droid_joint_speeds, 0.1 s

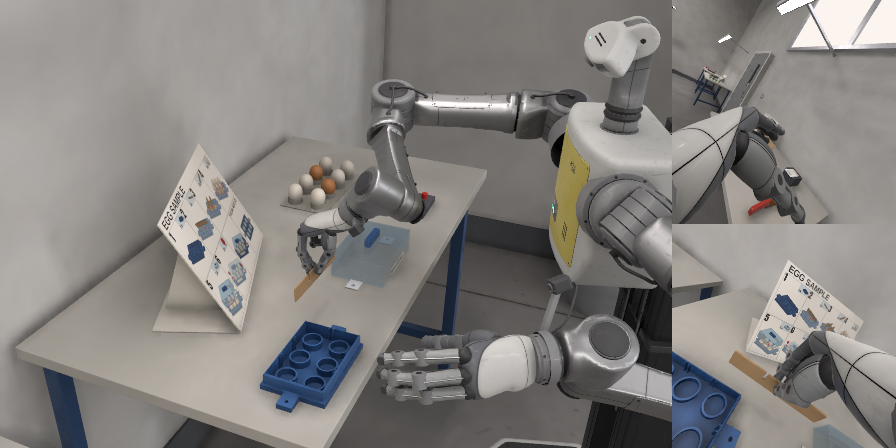R joints 88 26 -88 110 50 -98 121, 618 55 154, 8 -3 -100, 95 -30 8, 0, tips 17 44 134, 26 58 135, 6 58 135, -11 46 60. L joints -48 60 45 135 14 -26 130, 430 579 373, 89 -37 -26, -43 -86 -27, 104, tips 9 10 133, 25 -112 135, 7 -113 135, -11 -113 131. Torso joints 740. Base. Camera 460 1280 936, 8 -87 -48, -100 -10 1

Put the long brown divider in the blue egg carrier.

[0.00, -0.64, -0.05, -0.57, -0.03, -0.01, 0.08, 1.00, 0.000, 0.000, 0.000, -0.009, -0.002, -0.005, 0.000, 0.000, 0.000, 0.000, 0.000, 0.000, 0.11, -0.12, -0.19, -0.01, -0.12, 0.03, -0.07, 0.00, 0.000, 0.000, 0.000, 0.000, 0.000, 0.000, 0.000, 0.000, 0.000, 0.000, 0.000, 0.000, 0.064, 0.000, 0.000, 0.00]
